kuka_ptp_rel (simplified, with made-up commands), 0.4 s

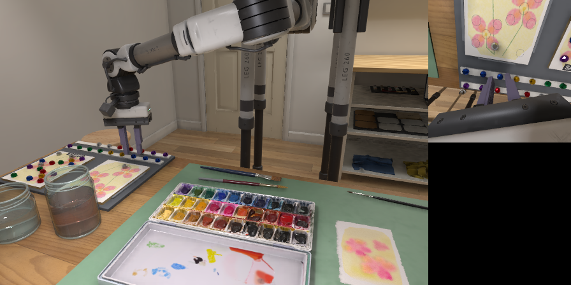R joints 1 91 105 106 93 75 57, 529 -381 36, 0 0 -100, 28 -96 0, 23. Torso joints 627. Base. Camera 1180 48 350, -88 -28 -37, -29 96 -3

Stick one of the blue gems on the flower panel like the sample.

PTP_REL {A1 0.41, A2 -0.79, A3 0.91, A4 -0.57, A5 0.92, A6 -0.70, A7 -0.09}
GRIP(0.5)
